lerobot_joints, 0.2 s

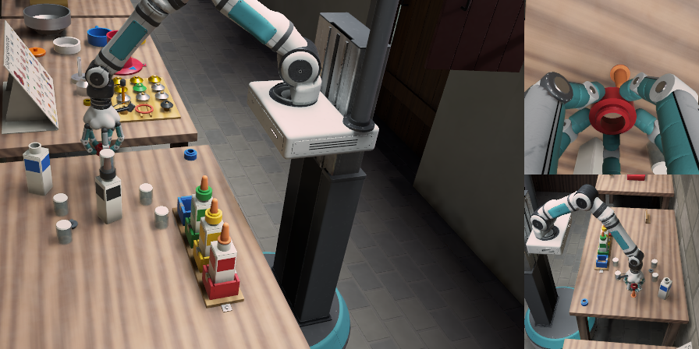R joints 19 48 96 0 36 -74, 594 -180 113, 1 0 -100, 56 83 0, 39, tips 0 -24 146, 24 -7 146, 17 23 146, -17 23 146, -25 -8 146. Torso joints 771. Base. Camera 737 1358 1093, -34 -75 -56, -94 34 11
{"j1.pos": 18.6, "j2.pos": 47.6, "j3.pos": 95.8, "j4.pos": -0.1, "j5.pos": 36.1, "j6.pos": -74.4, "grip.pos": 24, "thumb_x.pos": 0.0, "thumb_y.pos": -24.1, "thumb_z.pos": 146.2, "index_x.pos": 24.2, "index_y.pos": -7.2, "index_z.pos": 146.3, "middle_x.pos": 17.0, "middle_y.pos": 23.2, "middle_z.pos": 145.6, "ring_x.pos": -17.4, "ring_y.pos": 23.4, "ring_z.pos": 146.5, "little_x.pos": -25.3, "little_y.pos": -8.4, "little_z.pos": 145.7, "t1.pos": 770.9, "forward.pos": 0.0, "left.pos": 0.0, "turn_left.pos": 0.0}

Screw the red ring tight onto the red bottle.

{"j1.pos": 17.1, "j2.pos": 41.1, "j3.pos": 106.0, "j4.pos": -0.1, "j5.pos": 32.9, "j6.pos": -86.2, "grip.pos": 15, "thumb_x.pos": 0.0, "thumb_y.pos": -9.0, "thumb_z.pos": 138.5, "index_x.pos": 2.6, "index_y.pos": -1.0, "index_z.pos": 134.7, "middle_x.pos": 4.0, "middle_y.pos": 7.2, "middle_z.pos": 136.6, "ring_x.pos": -2.7, "ring_y.pos": 4.2, "ring_z.pos": 134.7, "little_x.pos": -6.8, "little_y.pos": -1.8, "little_z.pos": 136.2, "t1.pos": 770.9, "forward.pos": 0.0, "left.pos": 0.1, "turn_left.pos": 0.0}
